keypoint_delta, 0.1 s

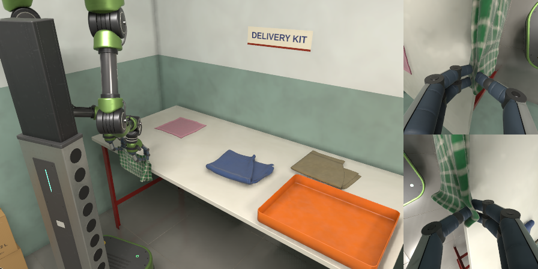R -330 839 1474, 34 86 38, 57 -51 65, 0, tips 0 -6 143, 12 8 145, -12 7 146. L -485 839 1611, 34 86 38, -57 51 -65, 1, tips 0 14 144, 12 -5 146, -12 -4 146. Base. Camera 1704, -1 43 90, 100 2 0

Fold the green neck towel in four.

R517502520494504490495506490t500521487i500483492m500480490 L518501520494504495490510489t500476487i500518491m500519490 B500500500
